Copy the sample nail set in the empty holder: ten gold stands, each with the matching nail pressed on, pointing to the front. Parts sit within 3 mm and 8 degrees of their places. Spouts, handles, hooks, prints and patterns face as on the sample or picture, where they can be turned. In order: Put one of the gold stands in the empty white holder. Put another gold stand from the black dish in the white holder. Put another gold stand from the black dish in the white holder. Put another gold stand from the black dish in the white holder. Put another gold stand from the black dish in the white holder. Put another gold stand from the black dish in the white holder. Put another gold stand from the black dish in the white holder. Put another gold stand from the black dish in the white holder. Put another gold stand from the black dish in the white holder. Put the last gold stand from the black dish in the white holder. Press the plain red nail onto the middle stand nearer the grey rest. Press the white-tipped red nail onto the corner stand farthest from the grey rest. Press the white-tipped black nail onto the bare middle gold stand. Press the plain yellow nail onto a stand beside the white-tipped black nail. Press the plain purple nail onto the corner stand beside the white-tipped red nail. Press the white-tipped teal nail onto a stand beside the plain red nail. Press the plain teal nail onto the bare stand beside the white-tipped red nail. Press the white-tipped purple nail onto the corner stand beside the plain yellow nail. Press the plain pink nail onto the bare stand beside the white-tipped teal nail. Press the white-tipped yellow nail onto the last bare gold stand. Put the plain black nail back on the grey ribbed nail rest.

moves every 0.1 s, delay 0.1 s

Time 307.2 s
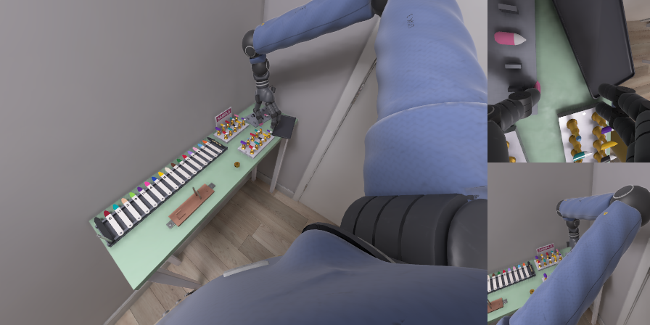C550 R537628434519596478563471428080t500448677i515550678m485551678e596500387

hold
hold
hold
hold
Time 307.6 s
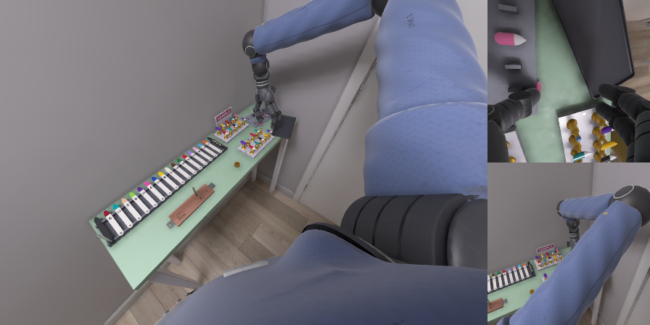C550 R537628434519596478563471428080t500448677i515550678m485551678e596500387

hold
hold
R501498497500500499500
R502498495499500499500
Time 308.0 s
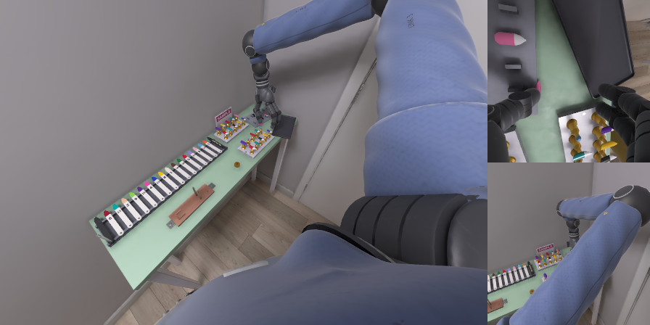C550 R537628434519596478563470428080t500448677i515550678m485551678e596500387

R503497495499500498500
R503497495499500498500
R502498496498500498500
R501498496
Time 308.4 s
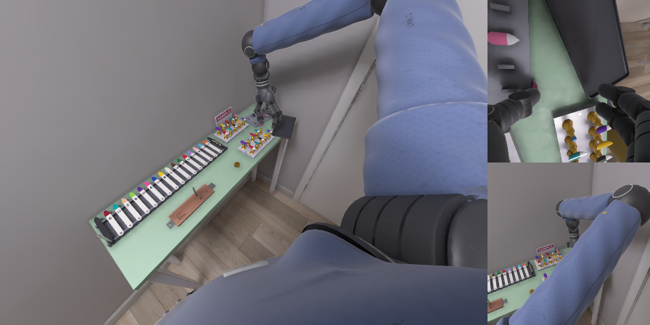C550 R538628432522594476562467429080t500448677i515550678m485551678e595500387

R500499497499500499500
R501499497
R501500497
R502500496
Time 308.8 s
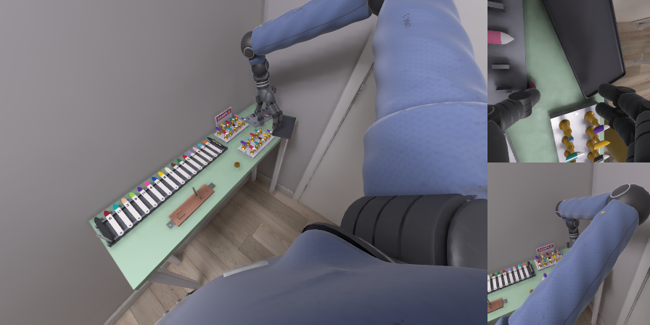C550 R539628431523594475562466429080t500448677i515550678m485551678e595500387

R502500496
R502500496
R503500495
R504500494
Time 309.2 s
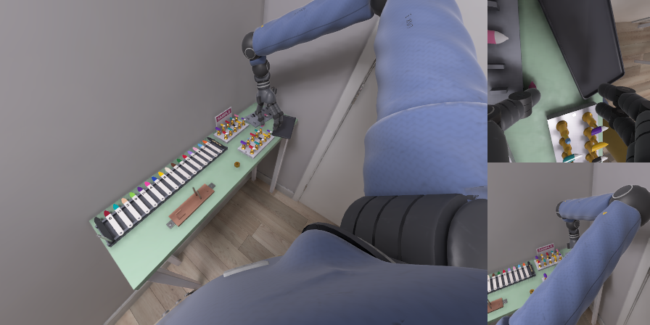C550 R540628430523594475562466429080t500449677i515550678m485551678e597500387

R505500493
R505499493
R505498493
R505498493
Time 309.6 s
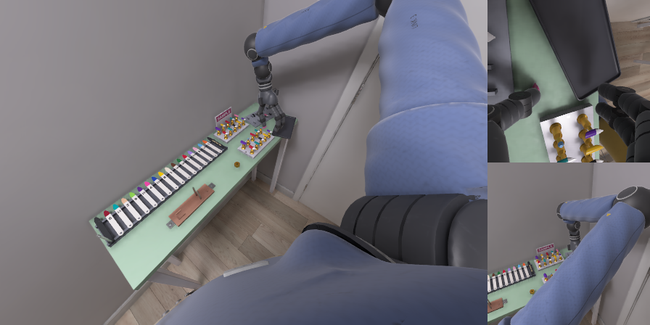C550 R542629428523594475562466429080t500448677i515550678m485551678e600500386

R504498493
R504497494
R502494497
R499492499
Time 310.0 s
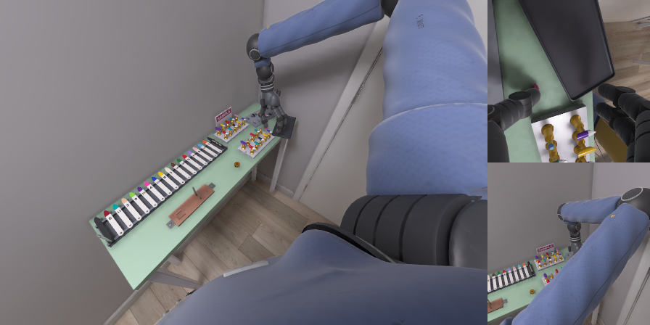C550 R544628425523594475562466429080t500448677i515550678m485551678e602500385

R498494499
R499497499
hold
hold
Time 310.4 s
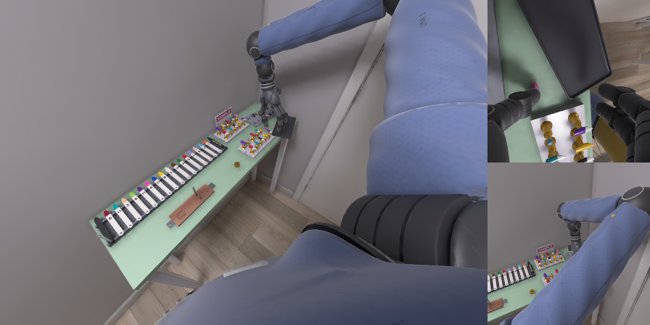C550 R544627426523594475562466429080t500448677i515550678m485551678e602500385

R505497492500497500500
R510496487500494500500
R515501488500493500500e511499495
R517506492500494500500
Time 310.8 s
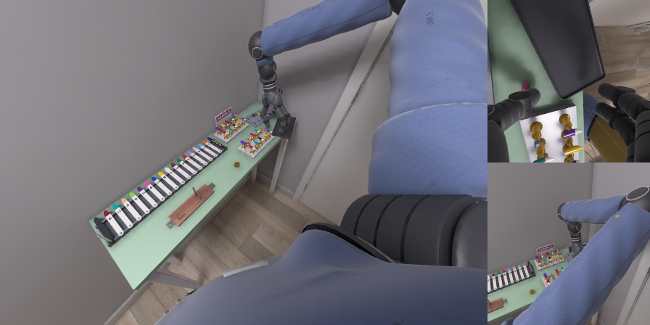C550 R548627422525594476567466434080t500448677i515550678m485551678e606499383

R514504495500496500500
R510501495
R508499495
R506497496
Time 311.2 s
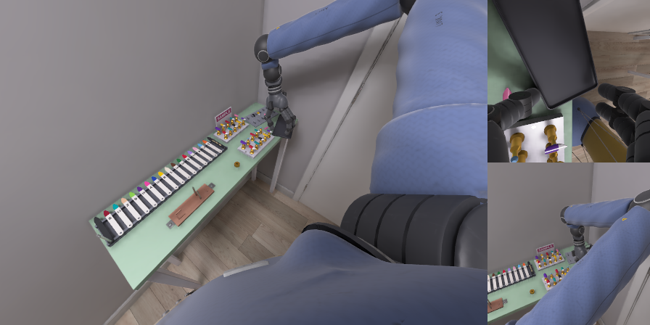C550 R554628420525594477569466437080t500448677i515550678m485551678e611499381

R499494499500501500500
R490490502501503501500
R481488507507506506500
R476489510513509512500
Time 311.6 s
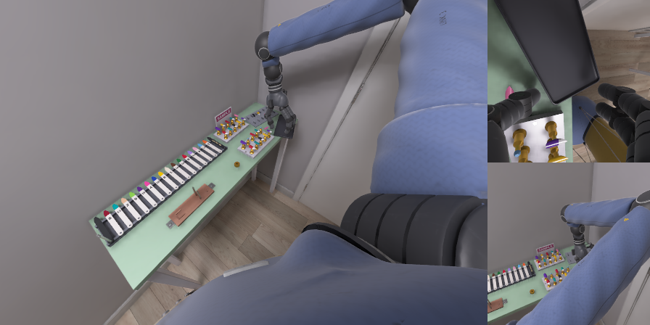C550 R548625423518597482567475430080t500448677i515550678m485551678e613499380

R479492513514506513500
R483496514511502511500e523508491
R489498509506501506500
R495499503
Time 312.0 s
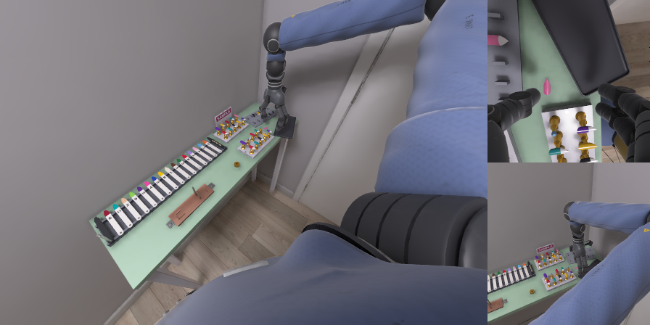C550 R542624428505600495566492425080t500448677i515550678m485551678e622501376

R499499499501500501500
R500498499
hold
hold
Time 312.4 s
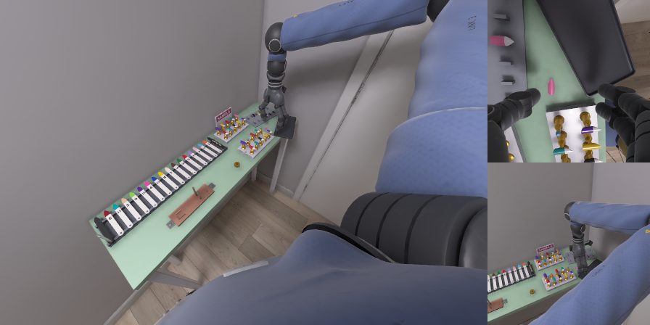C550 R542624428505600495566493425080t500448677i515550678m485551678e623501375

R495499502501500501500t500508493i500492493m500492494
R491501505502501501500t500512488i500488488m500488489
R489506507503503502500t500512486i500487484m500488486
R489511507503504503500t500512487i500488488m500488487
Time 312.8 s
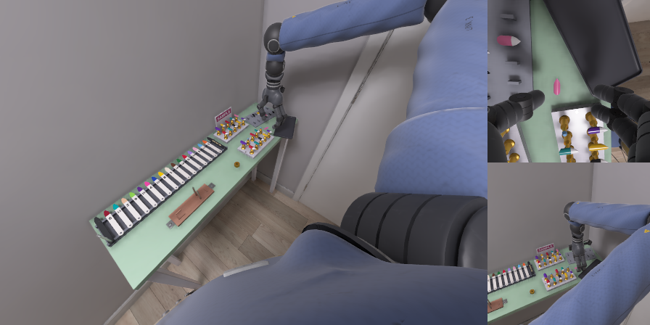C550 R539625431503600497564496424056t500460666i515538667m485539668e622503377

R493514505503503502500i500489493m500489492e503518505
R496512502502502502500t500506496i500489498m500489496e506522504
R498506500i500488500m500491499e506517502
Rt500503500i500488500m500488499
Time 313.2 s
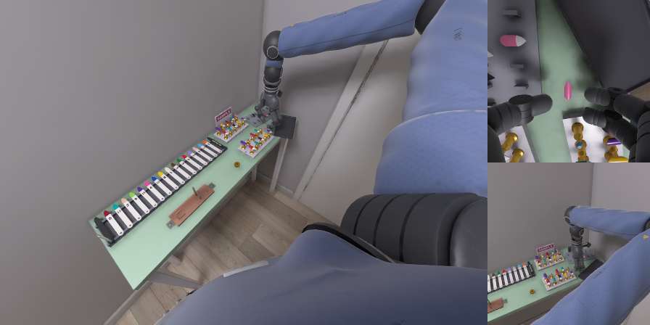C550 R536631433500600500562500421034t500469658i515525660m485526660e624509378

R499498498501500500500t500505501i500495500m500495500
Rt500509501i500495500m500495500
Rt500501500i500499500m500499500
Rt500504497i500494498m500495498
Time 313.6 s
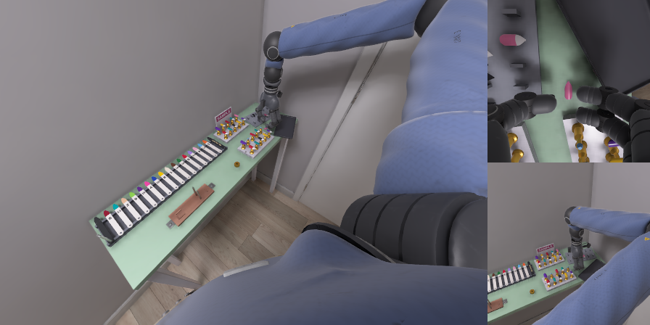C550 R536631433500600500562500421021t500475659i515518660m485520660e624509378

R500498499t500504500i500499500m500497500
Rt500505500
Rt500505501
Rt500502499i500499499m500499499
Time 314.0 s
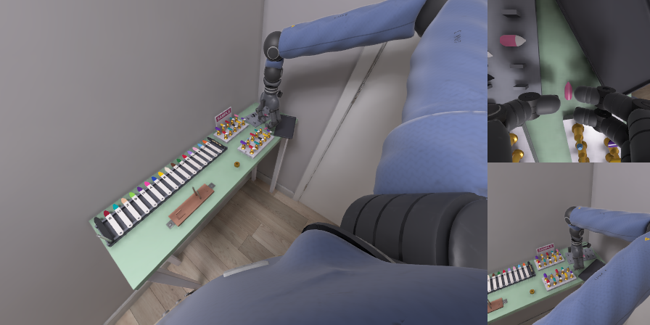C550 R536631433500600500562500421015t500479659i515516660m485517660e624509378

Rt500505497i500496498m500495498
Rt500502500i500501500m500501500
Rt500501501m500501501
R500503499
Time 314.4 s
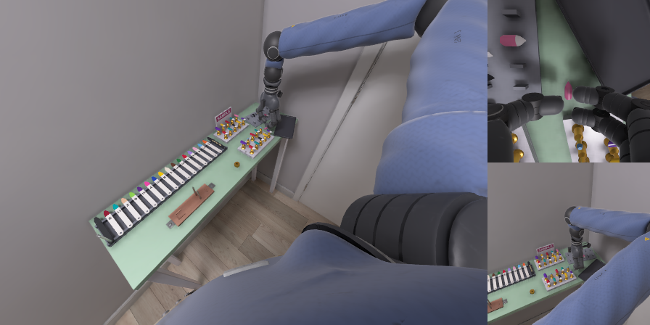C550 R536631433500600500562500421011t500482658i515516660m485516659e624509378

R500511499500501500500
R500515499
R499513499
R499508498
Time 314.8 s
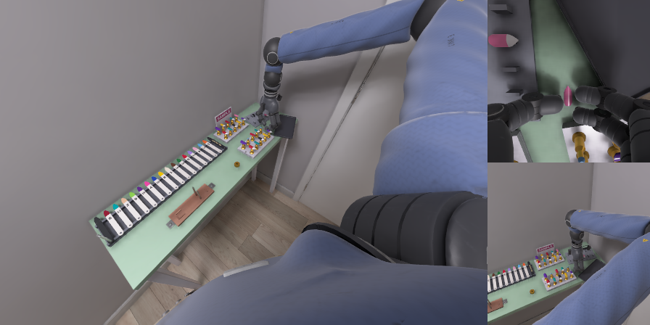C550 R536637433500600500561500421012t500482658i515517660m485516660e623512379

R499504498
R500502498
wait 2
Rt500505500i500495500m500495500
hold
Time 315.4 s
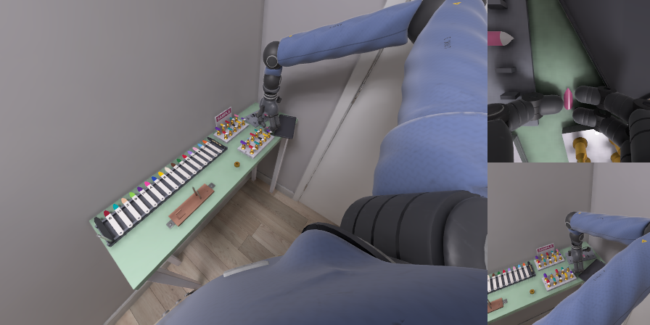C550 R536638433500600500561500421012t500482658i515517660m485516660e623513380

hold
Rt500504500i500496500m500495500
Rt500499500i500499500m500499500
Rt500500499m500499499
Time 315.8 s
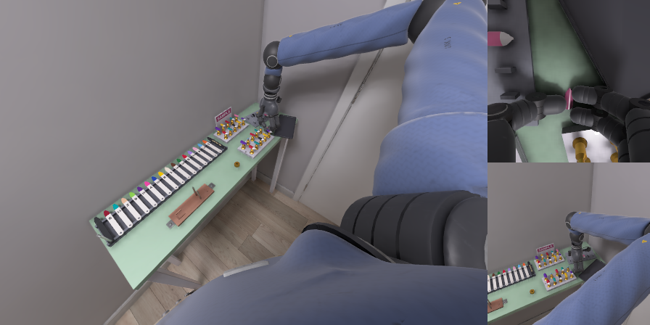C550 R536638433500600500561500421004t500486659i515513660m485513660e623513379

hold
Rt500502499m500499499
Ri500499500
hold
hold
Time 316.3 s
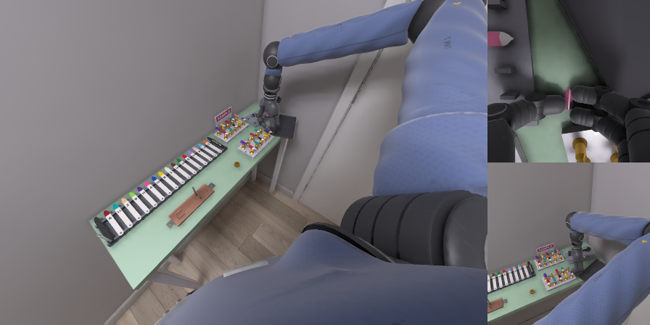C550 R536638433500600500561500421005t500485658i515512660m485513660e623513379

R500497499
R500495499
hold
hold
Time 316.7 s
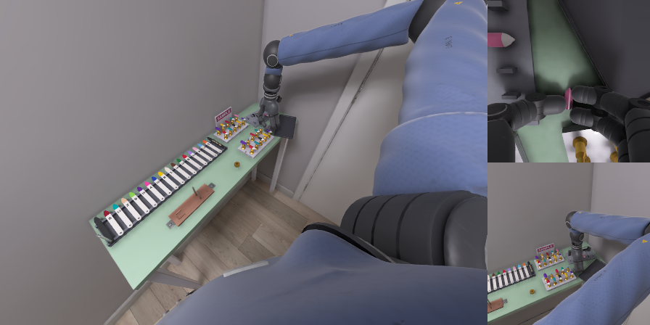C550 R537637433500600500561500421005t500485658i515512660m485513660e624513379

hold
R499494499i500498499m500498500
R499490499500501500500
R499485498500507500500
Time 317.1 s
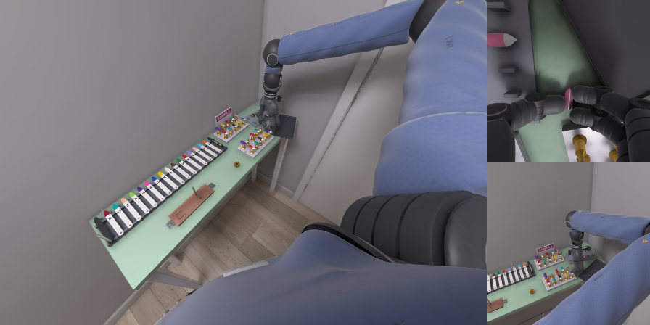C550 R536635433500600500561500421004t500485658i515512660m485512660e624512379

R499481497500514500500e501495498
R497480495500523500500e500494498
R494481492500531500500
R492484489500534500500
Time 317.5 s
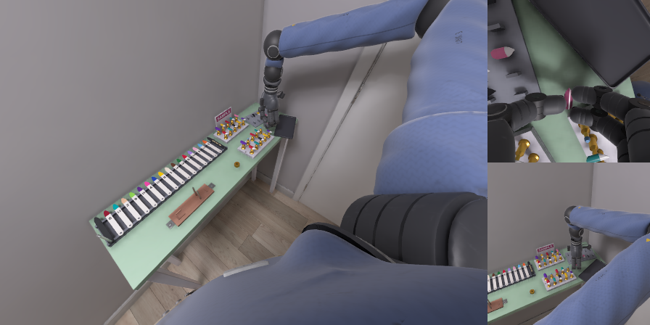C550 R535628431500600500531501405004t500485659i515512660m485512660e625510377

R491487487500535499500
R489489486499535499500e497499502
R489490485499535500500e496499502
R489491485500535500500e499501501
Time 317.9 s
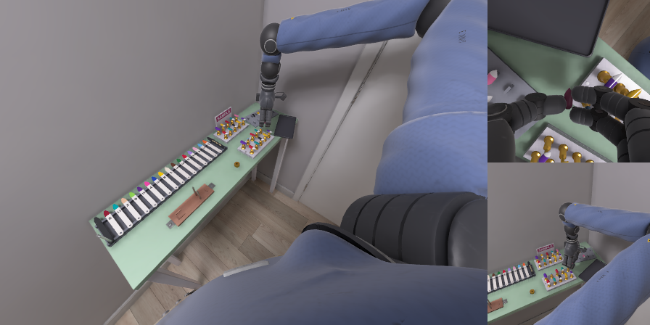C550 R531623424500600500471500404004t500485659i515512660m485512660e624509378

R490493484500534500500e498503502
R491498487500527500500e500505502
R493503491500519500500e498506503
R497504495499510500500e499505502
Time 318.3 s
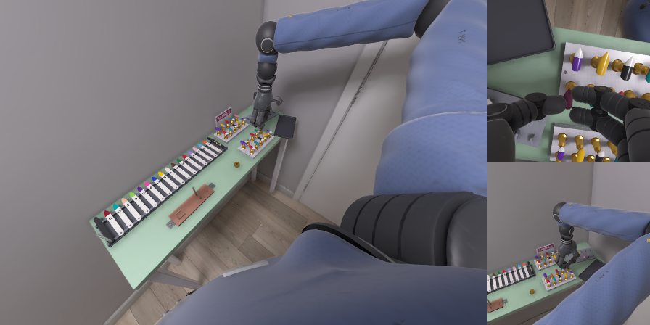C550 R527623420500600500439501421004t500485659i515512660m485512660e624510379

hold
hold
hold
R500500499501504501500
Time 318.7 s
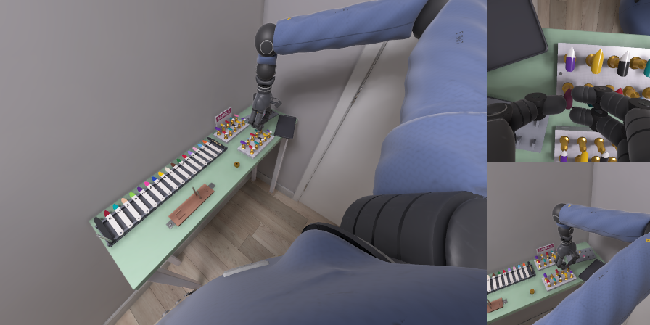C550 R527623420500600500438500422004t500485659i515512660m485512660e624510379

R500503499501508501500
R500504499
R499504499
R499503498
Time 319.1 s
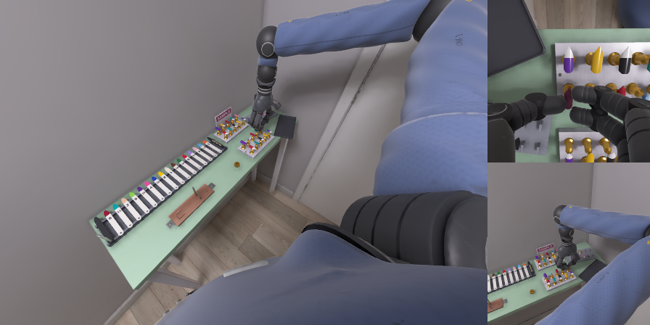C550 R527626420499600500433500426004t500486658i515512660m485512660e624512379

R499501498
R500500499
R500499499t500501500
hold
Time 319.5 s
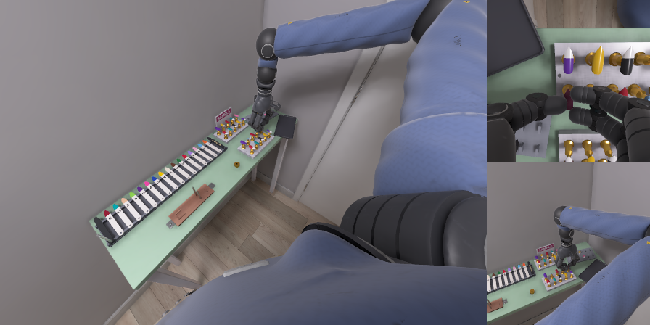C550 R528626420499600500433500426002t500487658i515511659m485511660e625512379

hold
Rm500499499
R499500499
hold
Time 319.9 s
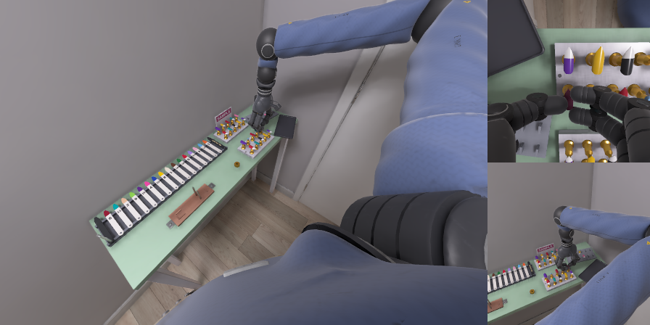C550 R528626420499600501433500426002t500487658i515511659m485511660e624513379

Rm500499500
hold
hold
hold
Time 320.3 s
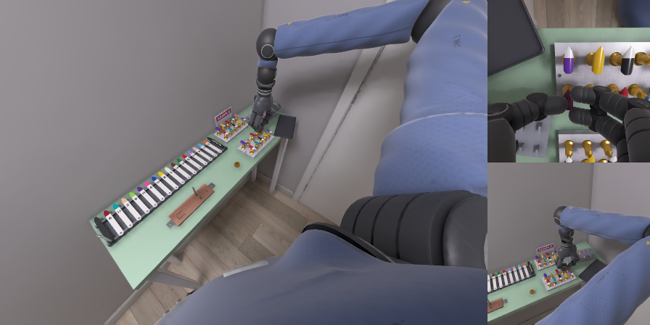C550 R527626420499600500433500426001t500487658i515511659m485511660e624513379

R500500498
hold
hold
hold
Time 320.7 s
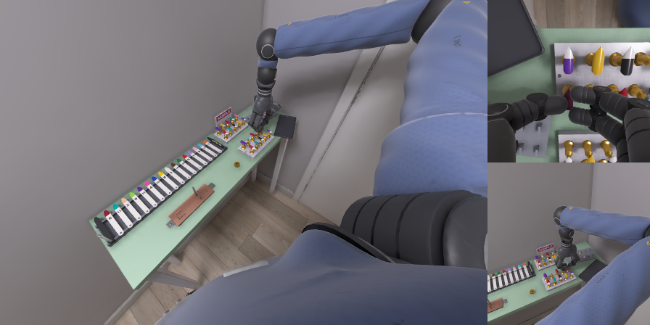C550 R528626420499600500433500426001t500487658i515511659m485511660e625513379

R499499499499501501500
R500499499498501502500m500499500
R500499499t500498500i500502500m500502500
Rt500497500i500503500m500503500
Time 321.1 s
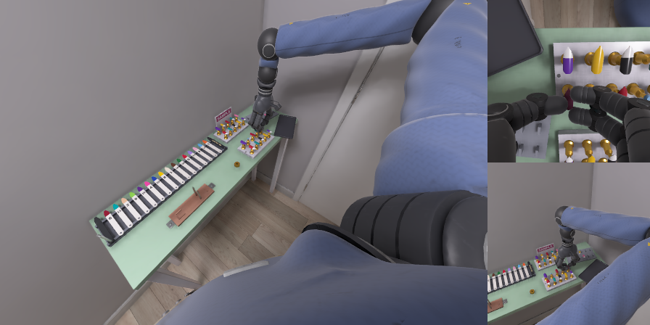C550 R527626420497600499432497426001t500487658i515511659m485511660e625513378

Rt500495500i500505500m500505500
hold
Rt500498500m500503500
hold
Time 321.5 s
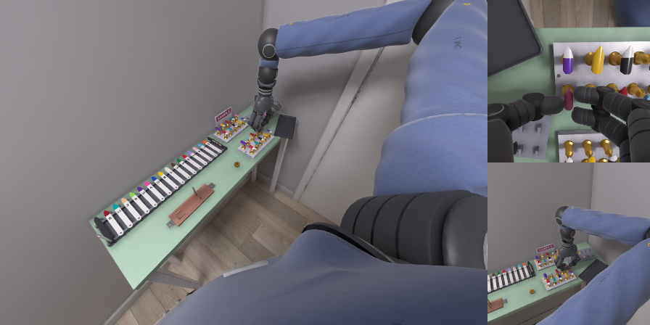C550 R527627420497600499432497426010t500482658i515515659m485515660e625513378

hold
R500493499t500497500i500503500m500503500
R500487499500499500500t500489501i500512501m500512501
R499482500500494500500t500482502i500520503m500520503
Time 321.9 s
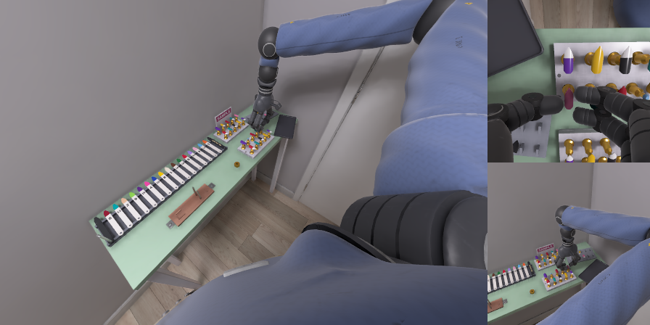C550 R528624420497600499433497426017t500479658i515519659m485519660e626513378

R500480503500487500500t500481509i500526516m500525515e499491498
R502482512499479500500t500475518i500524517m500524517e495489500
R503485521499472500500e492491502
R504490526498469500500i500507505m500508505e487493505
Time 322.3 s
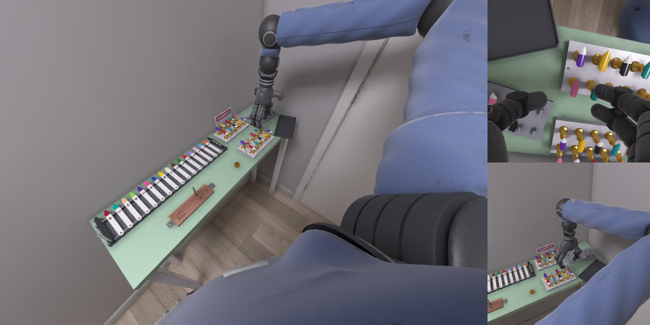C550 R528617426497600497458496409074t500451674i515548676m485548677e624508378

R505494528499470500500t500495503e484495507
R504496529499470500500i500501501e481493508
R504497528499469500500t500501499e480493508
R505498528500469500500e478494509
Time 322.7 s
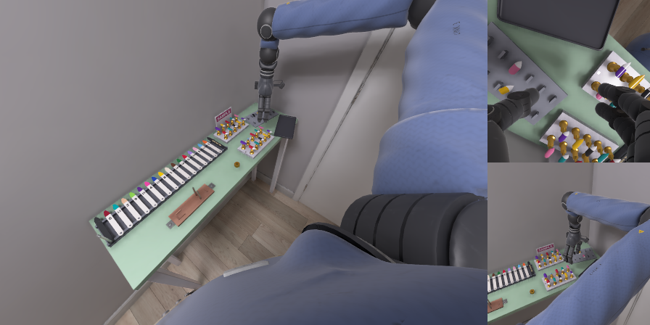C550 R531616439499600492504493400081t500447677i515551678m485551678e616504381

R505498528500469499500e476494509
R504498528500469499500e474494509
R504500529500469499500e473495509
R504502527500469499500e473496509
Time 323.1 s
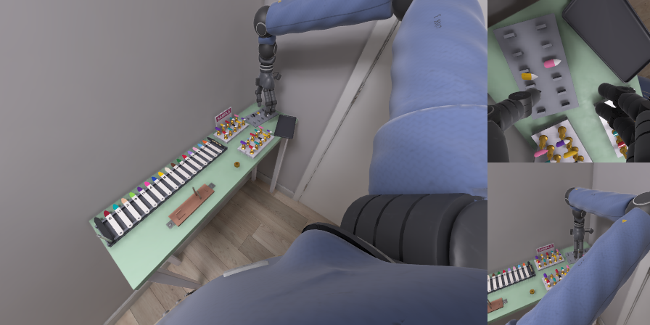C550 R533616452504600492549491413080t500449677i515551678m485551678e605501384

R504504526500470499500
R503507518501476499500
R502508510501484499500
R501505503501492499500
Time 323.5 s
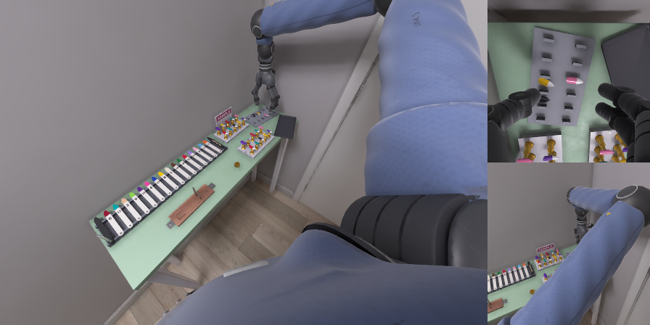C550 R535620461508599493577490437080t500449677i515551678m485551678e597500387

hold
hold
hold
R500503498500500500500
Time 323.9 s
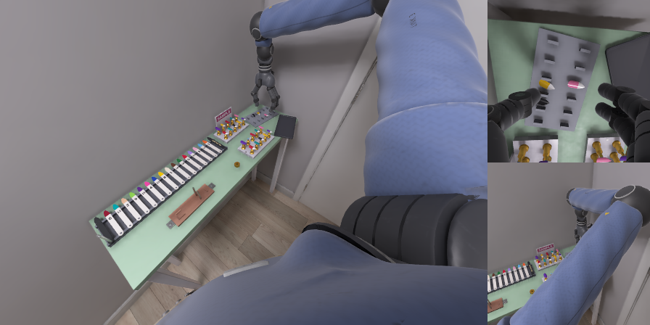C550 R535620461508599494578490438080t500449677i515551678m485551678e597500387

R500508498
R500510499
R499508499
R499505499
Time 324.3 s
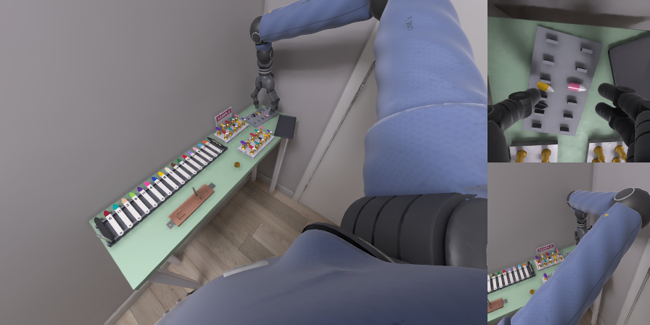C550 R535625461508599493578489438080t500449677i515551678m485551678e597503388

R499502499
hold
R500499498
hold
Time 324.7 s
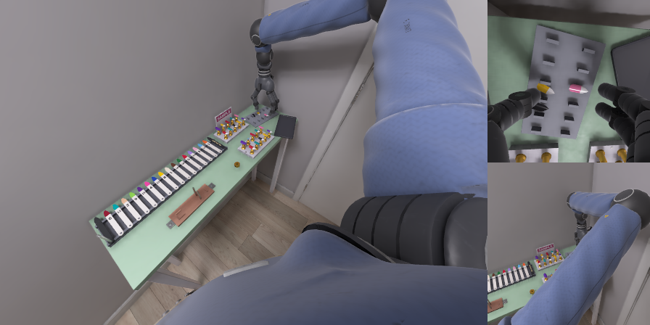C550 R535626461508599493578490438080t500449677i515551678m485551678e597503388

hold
R494502495500515500500
R490506492500529500500e498513505
R492508492500525500500
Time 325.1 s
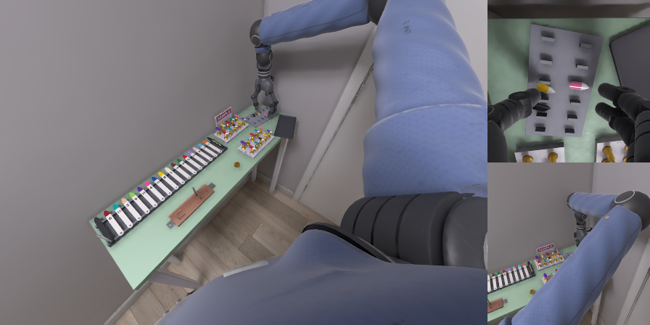C550 R533627459507599492563490423080t500449677i515551678m485551678e597506389

R495505495500514500500
R498504497500506500500
R499502498
R500500499
